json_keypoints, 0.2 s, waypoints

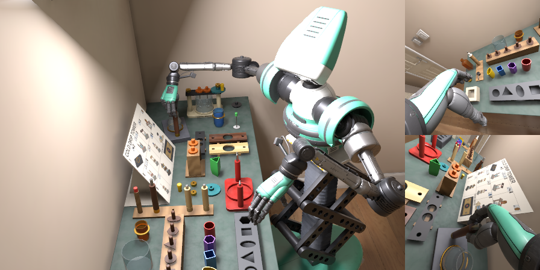R 430 -574 161, -1 0 -100, 65 76 -1, 17, tips 14 31 124, 24 63 125, 6 63 125, -10 42 56, -22 42 51. L 472 371 308, 0 0 -100, -100 0 0, 96, tips 15 12 123, 21 -106 124, 4 -106 125, -12 -107 122, -28 -104 102. Base. Camera 991 1209 1226, -31 -78 -54, -91 41 -8
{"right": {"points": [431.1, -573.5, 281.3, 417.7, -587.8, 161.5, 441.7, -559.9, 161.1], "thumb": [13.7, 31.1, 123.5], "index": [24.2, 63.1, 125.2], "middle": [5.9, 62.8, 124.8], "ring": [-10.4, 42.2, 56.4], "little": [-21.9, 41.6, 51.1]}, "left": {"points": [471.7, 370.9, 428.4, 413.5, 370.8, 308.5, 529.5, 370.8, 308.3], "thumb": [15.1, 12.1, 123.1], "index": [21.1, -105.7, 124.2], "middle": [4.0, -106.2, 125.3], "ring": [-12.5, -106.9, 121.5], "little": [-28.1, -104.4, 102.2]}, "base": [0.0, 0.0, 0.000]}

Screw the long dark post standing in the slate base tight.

{"right": {"points": [431.5, -572.1, 280.9, 421.5, -579.4, 161.1, 438.4, -565.2, 160.8], "thumb": [16.4, 46.1, 118.7], "index": [22.5, 54.2, 122.3], "middle": [5.7, 53.5, 121.0], "ring": [-10.5, 41.8, 56.5], "little": [-21.4, 41.5, 51.2]}, "left": {"points": [471.1, 370.9, 428.8, 412.9, 370.9, 308.9, 528.9, 370.9, 308.7]}, "base": [0.0, -0.2, 0.000]}
